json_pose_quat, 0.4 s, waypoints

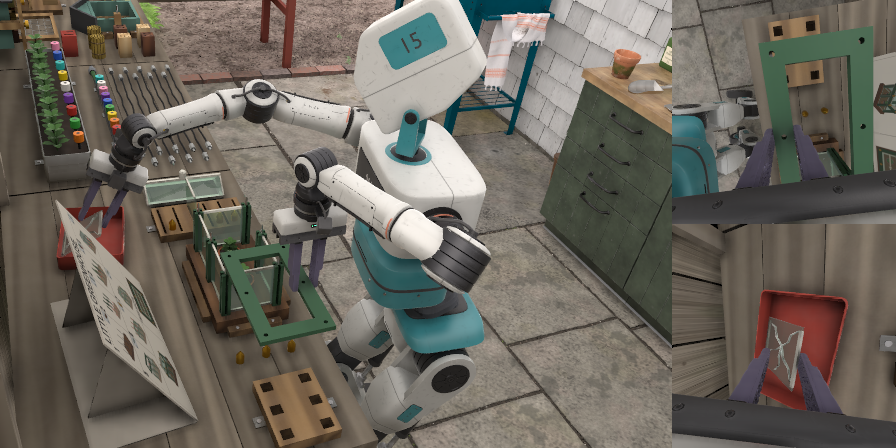R 744 -210 77, 44 0 -90, -90 1 -44, 44. L 333 218 206, 0 0 -100, 99 17 0, 30. Base. Camera 614 1207 1079, -26 -77 -58, -96 24 11
{"right": {"position": [0.744, -0.210, 0.077], "rotation": [0.159, -0.686, 0.692, -0.161], "gripper": 0.044}, "left": {"position": [0.333, 0.218, 0.206], "rotation": [0.002, -0.644, -0.765, -0.001], "gripper": 0.030}, "base": [0.000, 0.000, 0.000]}

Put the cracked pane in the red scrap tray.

{"right": {"position": [0.721, -0.209, 0.063], "rotation": [0.159, -0.686, 0.692, -0.159]}, "left": {"position": [0.334, 0.218, 0.206], "rotation": [0.001, -0.644, -0.765, -0.002], "gripper": 0.000}}
